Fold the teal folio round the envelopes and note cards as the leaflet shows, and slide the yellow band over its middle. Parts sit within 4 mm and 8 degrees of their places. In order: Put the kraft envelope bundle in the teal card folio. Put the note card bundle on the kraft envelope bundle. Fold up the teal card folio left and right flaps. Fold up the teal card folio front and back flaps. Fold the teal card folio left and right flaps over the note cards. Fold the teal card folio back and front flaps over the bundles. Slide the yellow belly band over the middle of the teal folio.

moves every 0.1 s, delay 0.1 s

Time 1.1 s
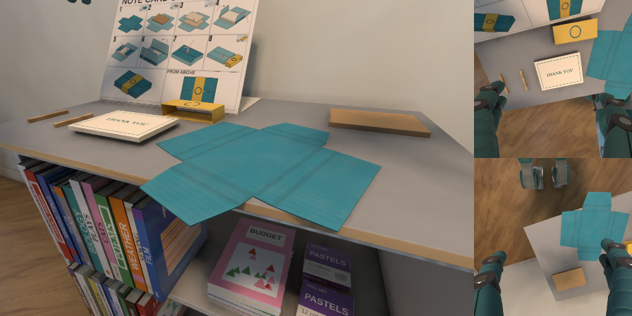C526 R537462288500600500420500560126t500425646i512574647m488574647e597419246 L448480357500600501580500440126t500575645i512426647m488426647e392440310 E537527

hold
B502501506
B507503520
B512505537
B517507552
B520508560
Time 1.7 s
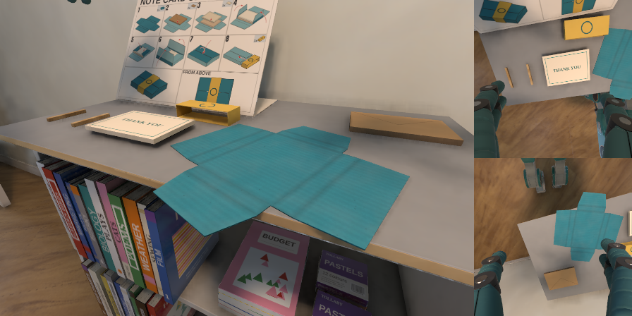C527 R533463290500600501420500560126t500425646i512574647m488574647e595420246 L444481358500600501580500441126t500575645i512426647m488426647e390441312 E537527

B520508560
B517507551
B512506537
B506503519
hold
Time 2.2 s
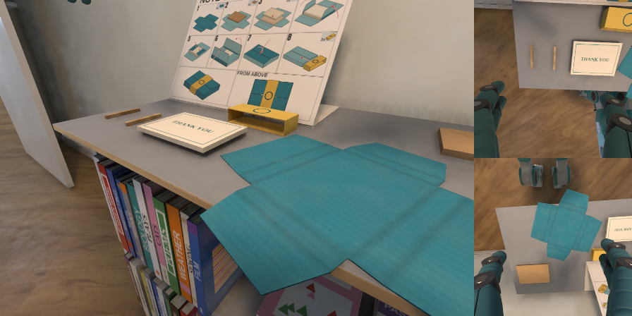C527 R533465289500600500421500561126t500425646i512574647m488574647e593421245 L445482359500600500579500439126t500575645i512426647m488426647e389442312 E537527

hold
hold
hold
hold
E488502
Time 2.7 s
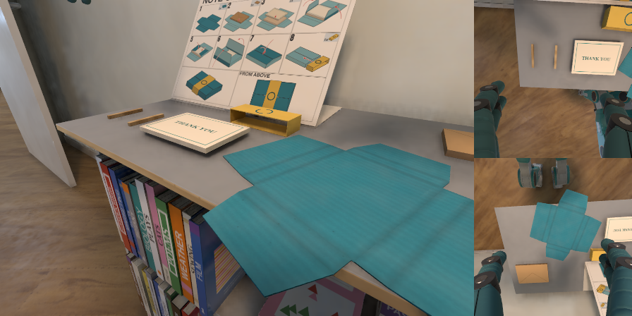C527 R534464289500600500421500562126t500425646i512574647m488574647e593421245 L446482359500600501579500438126t500575645i512426647m488426647e389442313 E537527

E461507
E431513
E411517
E412517
E436513
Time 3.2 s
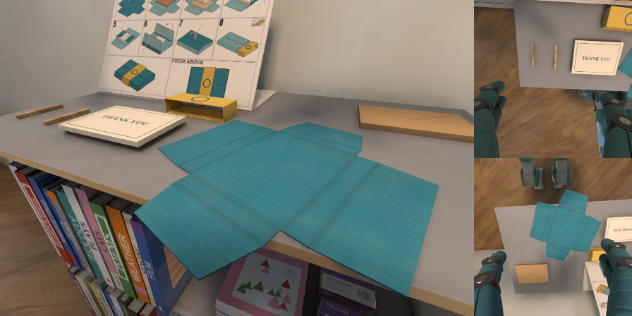C529 R522458297500600500409500541126t500425646i512574647m488574647e590414269 L420475344500600500591500459126t500575645i512426647m488426647e376435286 E521530

hold
hold
hold
hold
hold
hold
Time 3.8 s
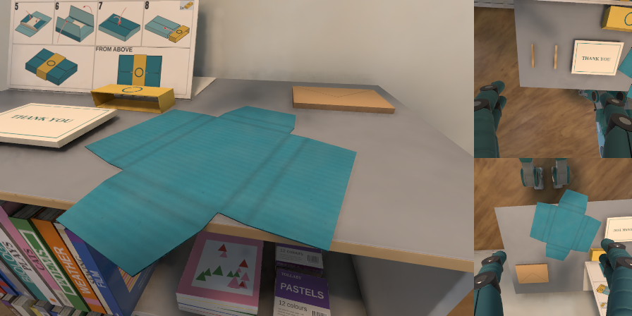C532 R502463299500600500402500519126t500425646i512574647m488574647e575419287 L392480321500600500598500481126t500575645i512426647m488426647e362440254 E511532

R505504505500496500500
R510509512500491500500
R518517521500484500500
R524522528500478500500
R528526533500474500500
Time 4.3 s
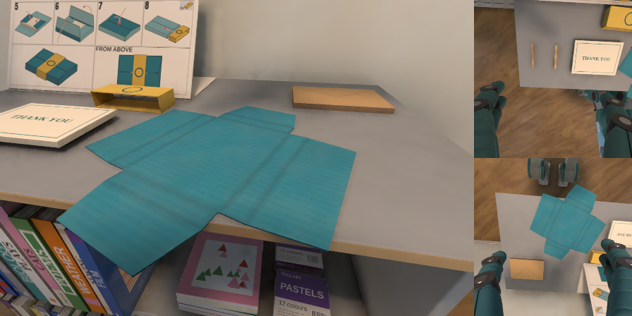C532 R508468305500600500400500501126t500425646i512574647m488574647e579424289 L392480321500600500598500481126t500575645i512426647m488426647e362440254 E511532

R529527535500472500500e519524503
R529528535500472500500
R530528536501472500500
R530528535501472500500
R530528535500472499500
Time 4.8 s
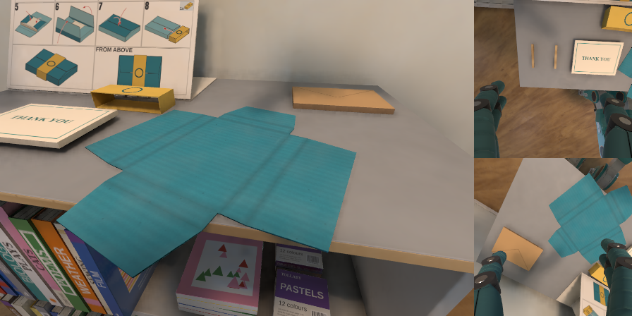C532 R524483325499600500412499452126t500425646i512574647m488574647e589438291 L392480321500600501598500481126t500575645i512426647m488426647e362440254 E511532

R530528536500472499500
R529528536501471500500e505515501
R530528536501471500500
R530526535501472500500
R528526533501473500500
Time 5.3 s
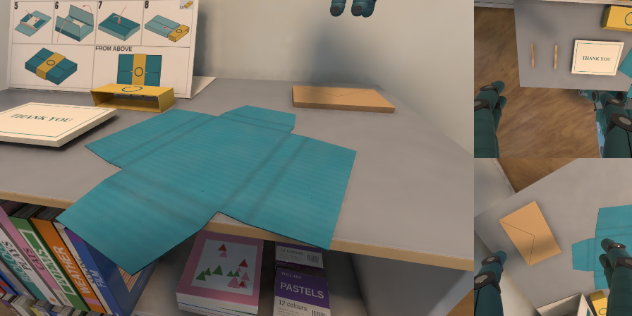C532 R540498344500600499448499414126t500425646i512574647m488574647e593448292 L392479321500600500598500481126t500575645i512426647m488426647e362440255 E511532

R526524531501475500500
R519518524501481500500
R512512516501488499500
R506506508501494499500
hold
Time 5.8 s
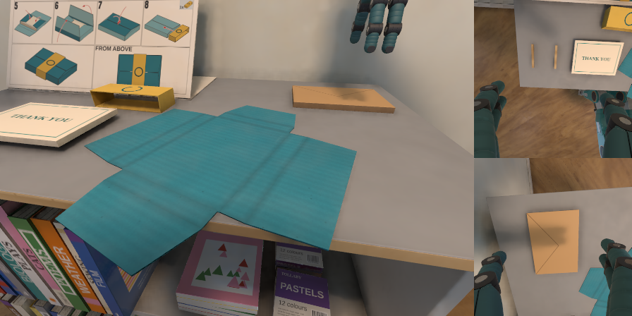C532 R551508357500600500481500402126t500425646i512574647m488574647e590455294 L392479321500600500598500481126t500575645i512426647m488426647e362440254 E511532

hold
R500500500500500500500
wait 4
L500500500500499500500
L500501500
L499502499500498499500
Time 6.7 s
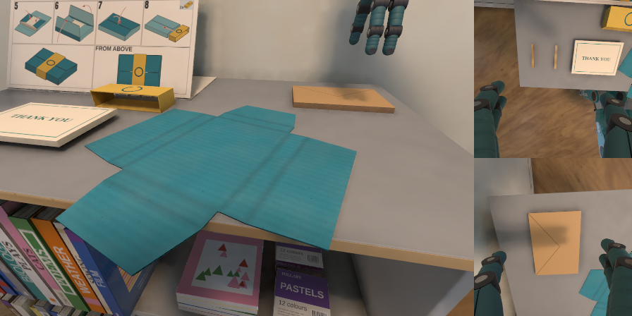C532 R551508357500600500482500402126t500425646i512574647m488574647e590456294 L392479321500600500598500482126t500575645i512426647m488426647e362440255 E511532

L499502499500497499500
L499503499500496499500e498504498
L500504499501495499500e498506499
R500500500 L500504499501494499500e498506498
L499505498500494498500e498506498
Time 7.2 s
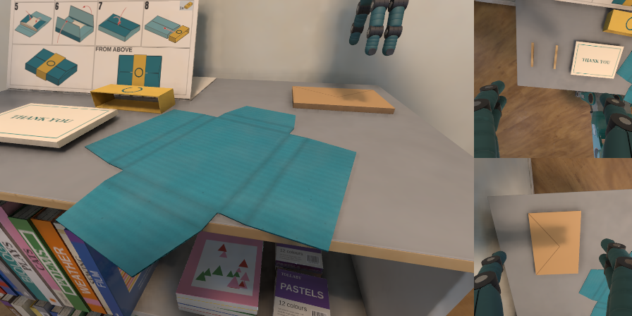C532 R551508357500600500482500402126t500425646i512574647m488574647e590456294 L392481321501600501599499488126t500575645i512426647m488426647e362442254 E511532

L500505499500494498500e498506498
L500506499500493498500e498506498
L501507499500492497500e497509497
L501508499500491497500e497510498
L502509499500491497500e497512498
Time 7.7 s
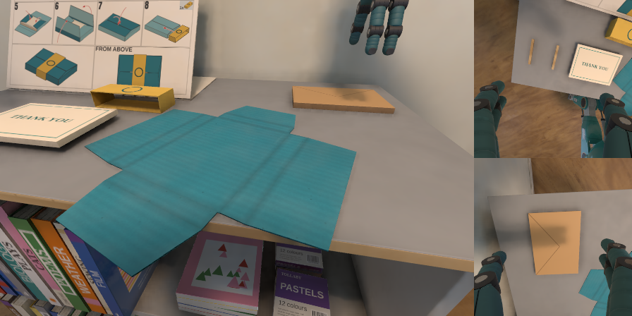C532 R551508357500600500482500402126t500425646i512574647m488574647e590456294 L392484320505600502600495501126t500575645i512426647m488426647e360446252 E511532

L504510500500491496500e497513498
L505511500499490496500e498513501
L506512501499490496500e498515502
L507513501499490495500e498515501
L509513501498490495500e498515501
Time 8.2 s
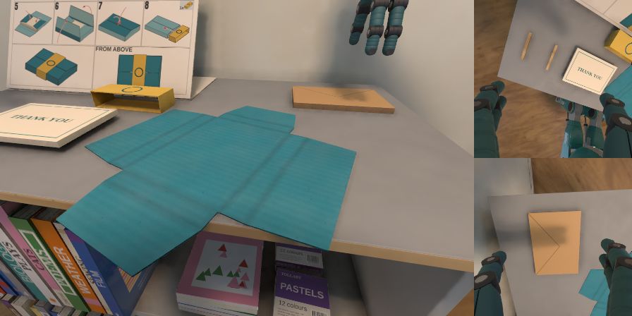C532 R551508357500600500482500402126t500425646i512574647m488574647e590456294 L395490320511599502598488519126t500575645i512426647m488426647e359453252 E511532

L511513502498490495500e499516504
L514514503498490494500e500517506
L516515503497490494500e500520507
L518514504497491494500e501519509
Re500501500 L520513505497491494500e502519510
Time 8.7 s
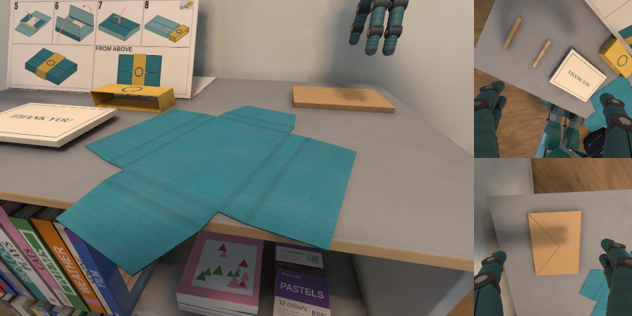C532 R551508357500600500482500402126t500425646i512574647m488574647e590456294 L401497321521598501590480538126t500575645i512426647m488426647e359462255 E511532

Re500502500 L523514504496492494500e503520512
Re500497500 L526513505496492494500e505519514
L528512505496492494500e506519516
L531510505495493494500e507518518
L533509504495494495500e509518520
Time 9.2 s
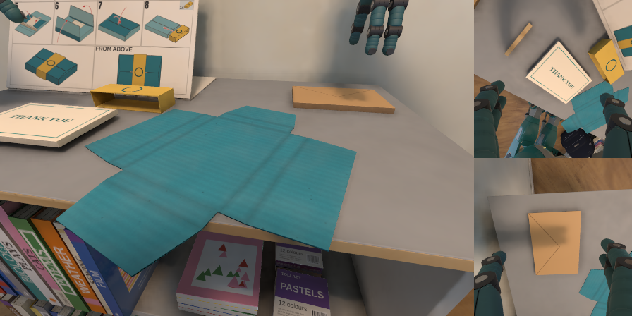C532 R551508357500600500482500402126t500425646i512574647m488574647e590455294 L414504324532595499581474553126t500575645i512426647m488426647e361472262 E511532

L535508504495495495500e510515521
L536506504495495495500e512513523
L538505503494496496500e513511525
L539503501494496498500e514510525
L539501500495497498500e515508525
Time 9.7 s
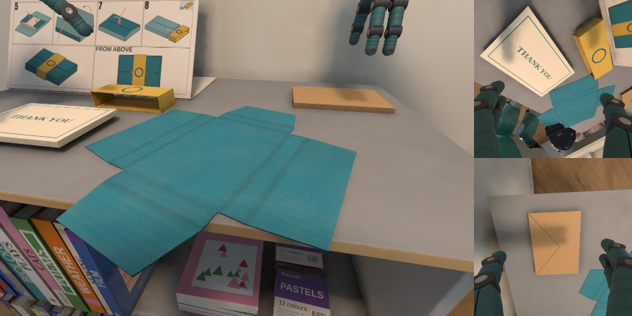C532 R551508357500600500482500402126t500425646i512574647m488574647e590455294 L434508326540591493573474563126t500575645i512426647m488426647e367479274 E511532

L538499499495497499500
L538499497495498500500
L538498496496498501500e518499526
L536497495496498501500e517495524
L534495494496498502500e518493524
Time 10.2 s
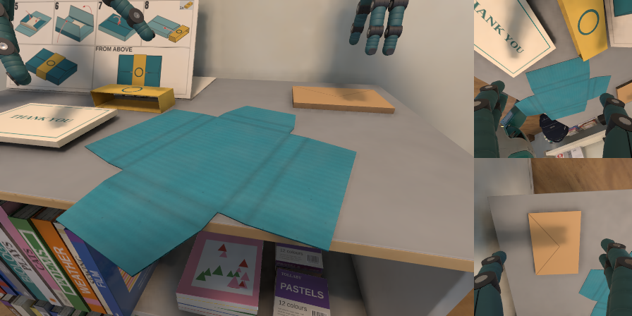C532 R551508357500600500482500402126t500425646i512574647m488574647e590455294 L455508325540590486569480569126t500575645i512426647m488426647e376481289 E511532

L533495492497499503500e518491523
L530495492498499504500e519489522
L528495491498498505500e519487521
L526495490499498505500e520485520
L523496491499498505500e517483517
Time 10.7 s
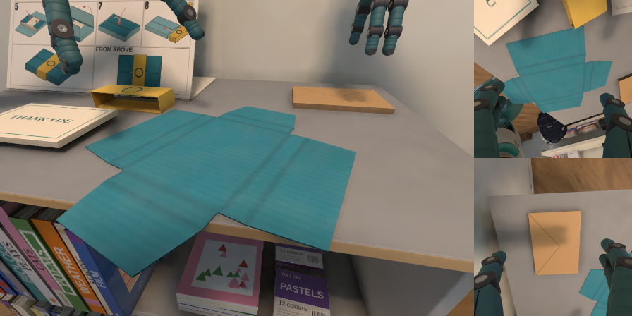C532 R551508357500600500482500402126t500425646i512574647m488574647e590455294 L472506321535592482568488573126t500575645i512426647m488426647e387476302 E511532

L520496491500498506500e518482516
L517496491501498507500e519481515
L515496491501498507500e517480513
L513496492501497506500e517479511
L511496493502496506500e515479509
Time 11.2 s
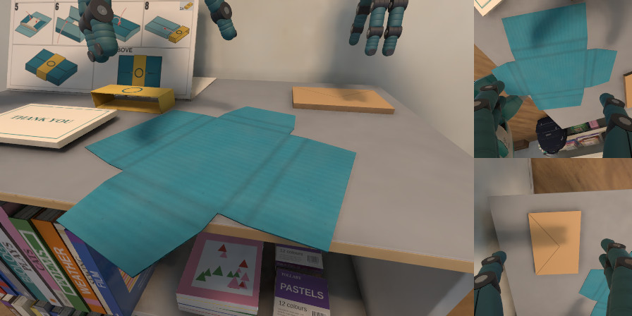C532 R551508357500600500482500402126t500425646i512574647m488574647e590455294 L482504316524596484566496575126t500575645i512426647m488426647e397466311 E511532

L509497493502496506500e516480508
L507498494503497506500e513479506
L505497495503497506500e514480505
L504497496503496506500e512480504
L503498497503496506500e512483504
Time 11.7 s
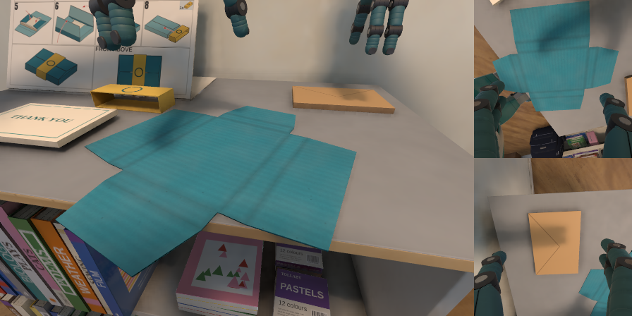C532 R551508357500600500482500402126t500425646i512574647m488574647e590455294 L486502312514598490560500580126t500575645i512426647m488426647e405454314 E511532

Re500498500 L502498498503497505500e510483502
L501498498503497504500e509485501
L500498498503497504500e508485500
L500498499503497504500
L500499499502497503500e507490500
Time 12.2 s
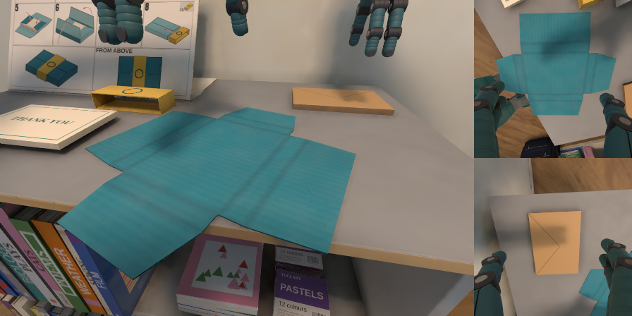C532 R551508357500600500482500402126t500425646i512574647m488574647e590455293 L487501311505600496555501584126t500575645i512426647m488426647e410446315 E511532

L500498500502498502500
L499499500502498502500e503491499
L499500500501498502500
L500499500501499501500
hold
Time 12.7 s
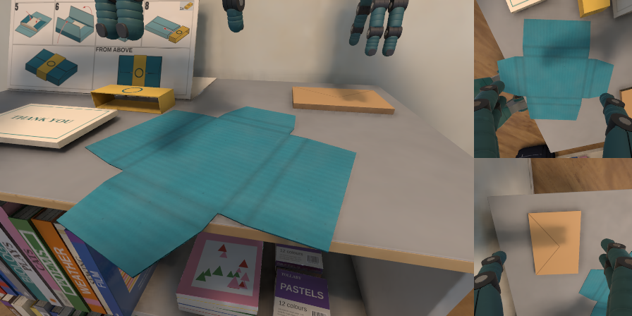C532 R551508357500600500482500402126t500425646i512574647m488574647e590455294 L487501311501600499551500586126t500575645i512426647m488426647e412441315 E511532

hold
hold
R497505500
R493512500
R489521500
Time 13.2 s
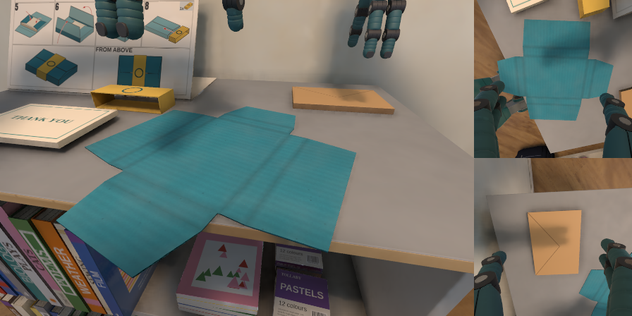C532 R550510357500600500482500402126t500425646i512574647m488574647e590455294 L487500311500600500551500586126t500575645i512426647m488426647e412441315 E511532

R487529500
R487532499
R490532499
R494527500
R498521500
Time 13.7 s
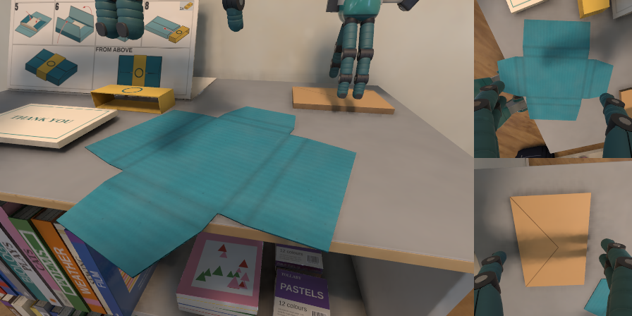C532 R544525357500600500482500402126t500425646i512574647m488574647e587463295 L487500311500600500551500586126t500575645i512426647m488426647e412441315 E511532

R499513500
R500507500
R500502500
hold
R500500500
hold
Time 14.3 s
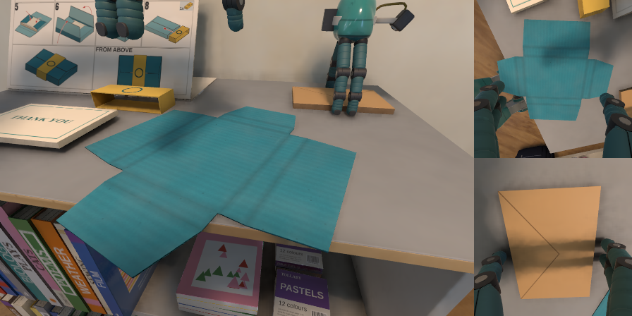C532 R544530357500600500481500402126t500425646i512574647m488574647e586467296 L487500311500600500551500586126t500575645i512426647m488426647e412441315 E511532

Rt500504500i500496500m500496500
Rt500512500i500488500m500488500
hold
Rt500506500i500499500m500499500
Rt500502501i500499501m500500501
Rt500506503i500495502m500495502
Rt500509503i500492502m500491502
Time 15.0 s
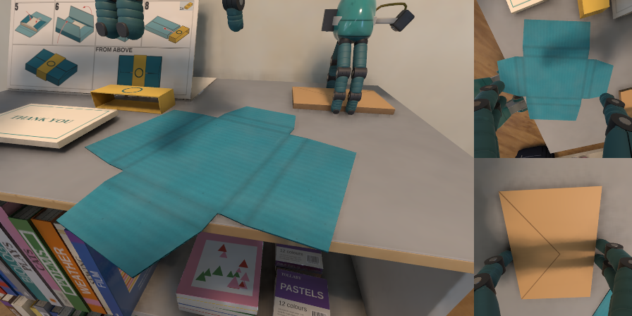C532 R544530357500600500481500402114t500435646i512566647m488566647e586467295 L487500311500600500551500586126t500575645i512426647m488426647e412441315 E511532

Rt500509501i500492501
Rt500510501i500492501m500493501
hold
Ri500492501m500492501
Rt500510501i500491501m500491501
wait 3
R500497500 L501506500
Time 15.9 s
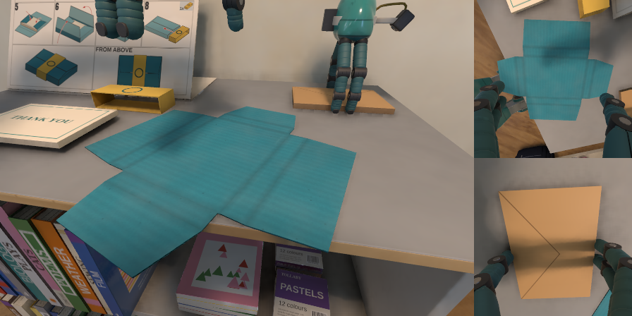C532 R544530357500600500481500402110t500436646i512563647m488563647e586467296 L487500311500600500551500586126t500575645i512426647m488426647e412441315 E511532

R500494500 L502514500e505504502
R500487500 L504524499e506508504
R500480500 L505532499500499501500
R500476501 L506537499
R500477500 L506538499
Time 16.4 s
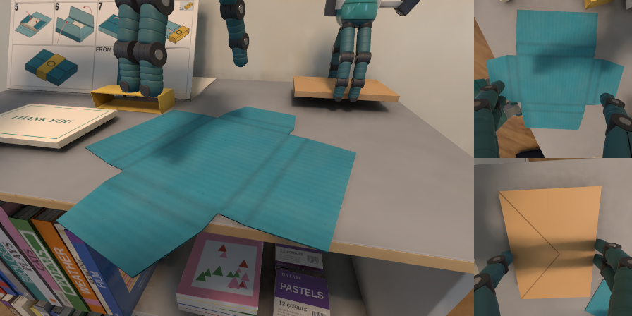C532 R544525357500600500482500402109t500436646i512563647m488563647e586464295 L488510311500600500550500586126t500575645i512426647m488426647e415445317 E511532

R500480501 L505535499
R500487500 L503531499
R500494500 L501524500
L501517500
L500510500e500503501
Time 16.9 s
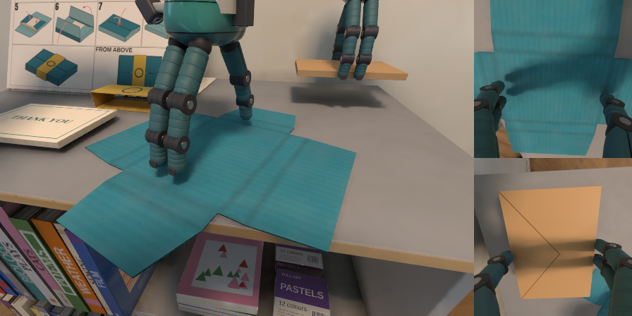C532 R544517357500600500481500402109t500436646i512563647m488563647e586461295 L491529311499600500550501587126t500575645i512426647m488426647e419455320 E511532

Re500497500 L500505500e500499500
hold
hold
L500501500500500500500
L500500500
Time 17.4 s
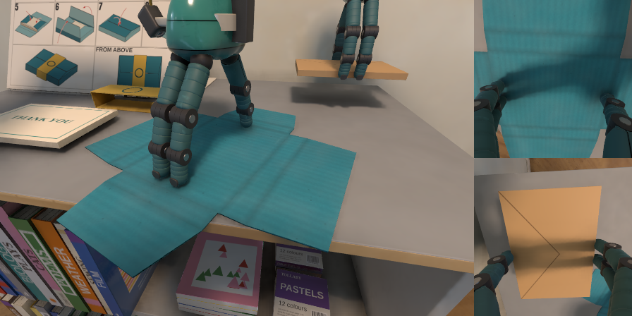C532 R544517357500600500481500402109t500436646i512563647m488563647e586460296 L491531311500600500550500586126t500575645i512426647m488426647e419456320 E511532

R500499500
L500501500
L500502500
L500503500
L500503500500500500500
L503503501500502500500
L506503503500504500500
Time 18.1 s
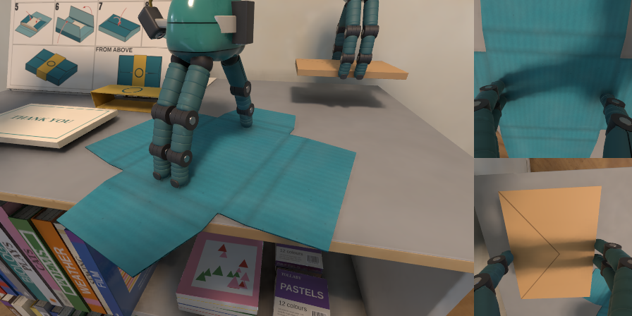C532 R544516357500600500482500402109t500436646i512563647m488563647e586460296 L491531311500600501550500586126t500576645i512426646m488426646e419456320 E511532

L510503505500507500500
L514503507500510500500
L516503508500512500500i500502501m500502501
L516503508499514500500t500499500
L514502508499515500500
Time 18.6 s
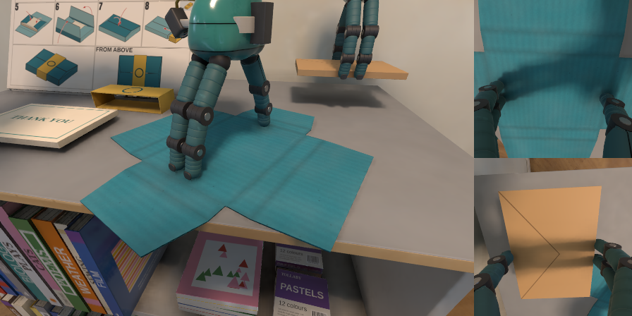C532 R544516357500600500481500402109t500436646i512563647m488563647e586460296 L496531314500600501562499579126t500575645i512425646m488425646e424457322 E511532

L512503506500516500500i500503501
L511503505500516500500m500503501
L510503505500516500500t500500501
L510503506500516500500i500503501
L510503505500516500500
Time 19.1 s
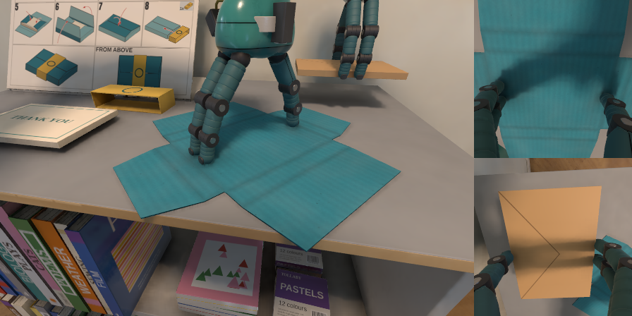C532 R544516357500600500481500402109t500436646i512563647m488563647e586460296 L503531317500600501581500559126t500575645i512425646m488425646e430458323 E511532

L509503505500515500500
L508503504500515500500
L507503504500516500500t500499500
L507503503500516500500t500498500
L506503503500516500500i500502501
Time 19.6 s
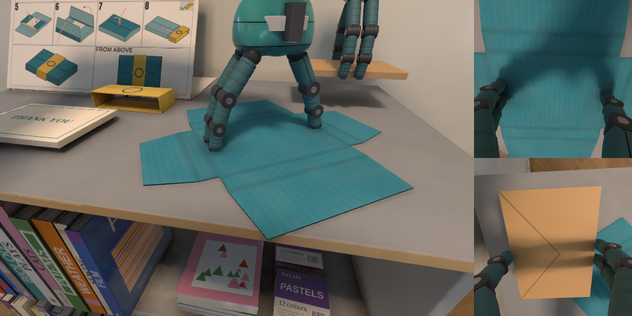C532 R544516357500600500482500402109t500436646i512563647m488563647e586460296 L507531320500600501594500535126t500576646i512426646m488426647e434459323 E511532

L506503503500516500500
L506503503500516499500
L506503503499516499500
L506503503500516500500
L505504503500516500500t500499501
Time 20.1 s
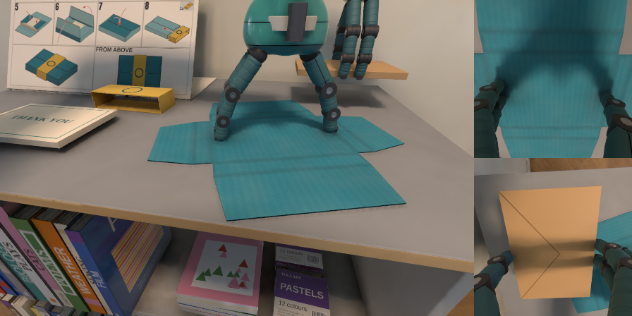C532 R544516357500600500482500402109t500436646i512563647m488563647e586460296 L510531321500600500600500507126t500575645i512425646m488426646e437460323 E511532

L505503502500514499500i500504502
L504503502500512499500
L503504502500509500500
L502504501500506500500
hold
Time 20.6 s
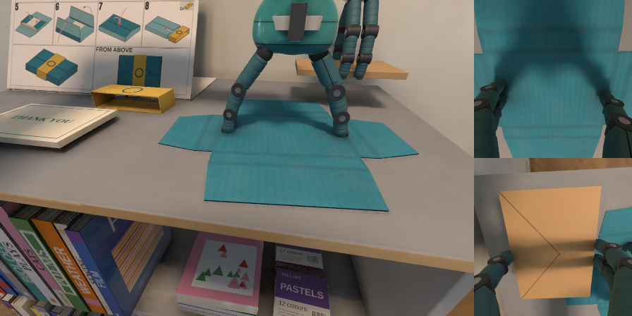C532 R544516357500600500481500402109t500436646i512563647m488563647e586460296 L513531323500600501599500485126t500575646i512425647m488426646e440460324 E511532

hold
Li500504501
L500504500499502500500m500502501
hold
Li500504501
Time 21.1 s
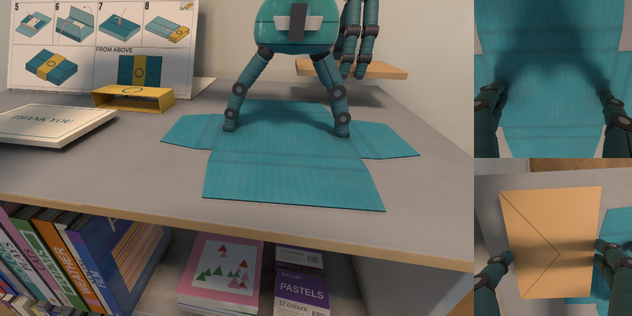C532 R544516357500600500481500402109t500436646i512563647m488563647e586460296 L513531323500600500599500483126t500575646i512426647m488426647e440460324 E511532

L500503499
L500501499m500502501
L500497499
L500488499500500499500t500498500
L498479500500498499500t500499500i500499500m500501500
L491471501500494500500t500501499i500497499m500499499
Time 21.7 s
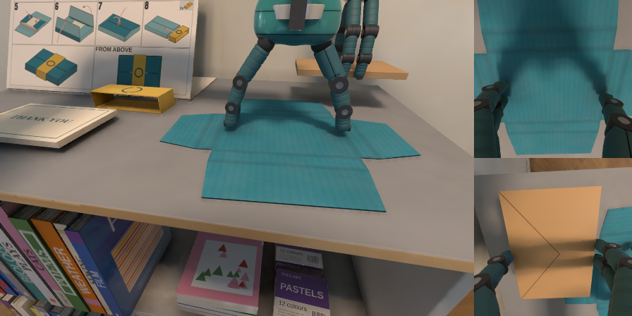C532 R544516357500600500482500402109t500436646i512563647m488563647e586460295 L513527322501600500599499483126t500574646i512429647m488428647e439459323 E511532

L482468501500489501500m500498499
L470473502500482500500
R499500499 L459479502500477500500i500499500
R496500494 L450487502499474501500
R493500487 L447492503499474501500e450490484
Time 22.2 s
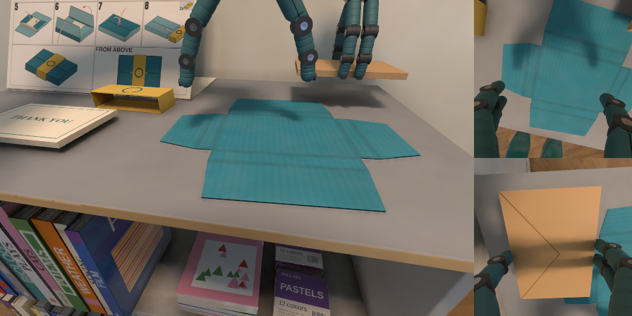C532 R543517357500600500481500402109t500436646i512563647m488563647e586460295 L498514323501600501599499513126t500575645i512426646m488426647e426451321 E511532

R487500478500499500500 L446496502500474500500e450491480
R482500469500498500500 L446496502500474500500e451493476
R479499464500498500500 L446496503500474501500e451492472
R479501462499498500500 L446496503499474501500
R478499462499497501500 L447494503499474501500
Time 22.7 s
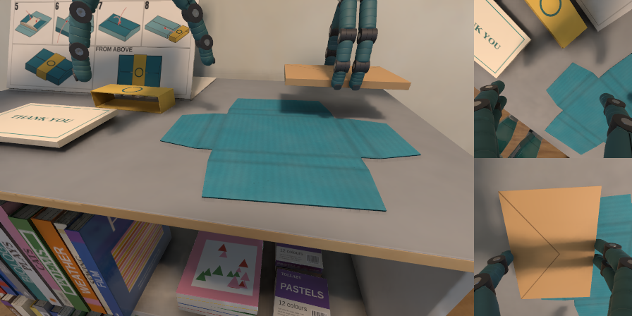C532 R535517342501600501484501401109t500436646i512563647m488563647e592459293 L468511324501600501581499559126t500575645i512426647m488426647e398446309 E511532

R478500461 L446496502500474501500
R480502464499498500500e500499500 L446496502500474501500
R482505468499498500500e498499501 L446495502500474500500
R486507477 L449496502500475500500
R492506485500499500500 L453497503500477501500
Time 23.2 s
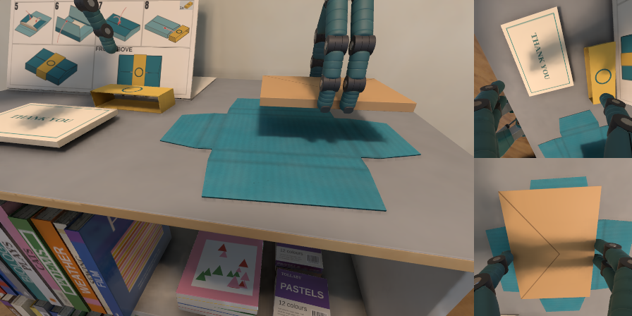C532 R524518323500600500488500401109t500436646i512563647m488563647e593459293 L439508325501600501543499590126t500575645i512426647m488426647e377443288 E511532

R497504493 L465497502499483501500
L476498501499488501500
L488499501
hold
L500500500501500500500
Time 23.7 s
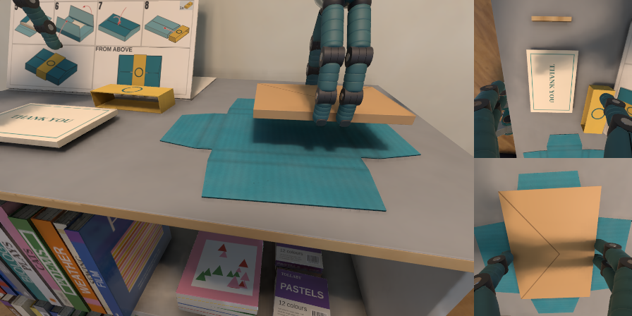C532 R523520321500600500489500401109t500436646i512563647m488563647e593460293 L424507326500600500520500598126t500575645i512426647m488426647e370442276 E511532

hold
L500500500500500500500
R499500500
R495501501
R491503502
